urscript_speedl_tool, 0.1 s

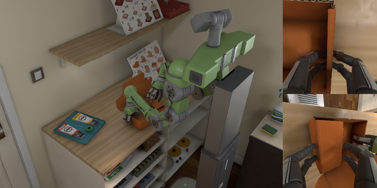R 83 1260 1675, -34 87 -37, -59 -50 -63, 70, tips 18 -44 146, 18 42 147, -18 43 147, -18 -44 146. L -73 1327 1525, -1 100 1, -67 0 -74, 3, tips 18 8 142, 18 -11 142, -18 -11 142, -18 8 141. Base. Camera 1357, 0 58 81, 100 0 0

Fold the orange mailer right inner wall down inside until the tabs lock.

speedl(in_tool([-0.015, -0.020, 0.007, 0.00, 0.00, 0.00]), a=5) # right
rq_move(143) # right
set_thumb([0.000, 0.000, 0.000]) # right
set_index([0.000, -0.014, -0.001]) # right
set_middle([0.000, -0.012, 0.000]) # right
set_ring([0.000, 0.000, 0.000]) # right
speedl(in_tool([0.000, 0.000, 0.000, 0.00, 0.00, 0.00]), a=5) # left
rq_move(255) # left
set_thumb([0.000, 0.000, 0.000]) # left
set_index([0.000, 0.000, 0.000]) # left
set_middle([0.000, 0.000, 0.000]) # left
set_ring([0.000, 0.000, 0.000]) # left
set_base([0.000, 0.000, 0.00])
